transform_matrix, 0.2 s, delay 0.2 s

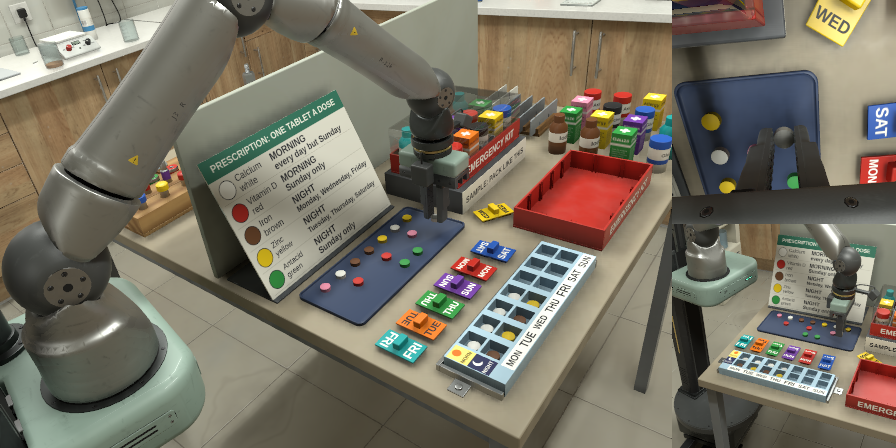R 623 -46 867, 0 0 -100, 20 -98 0, 17. Camera 1 -662 1412, 47 71 -53, 78 -61 -13
matrix: 0.981 0.195 0.000 0.623 0.195 -0.981 0.003 -0.046 0.000 -0.003 -1.000 0.867; gripper: 0.017

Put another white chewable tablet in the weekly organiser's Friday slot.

matrix: 0.981 0.196 -0.001 0.612 0.196 -0.981 0.003 -0.136 0.000 -0.003 -1.000 0.882; gripper: 0.015
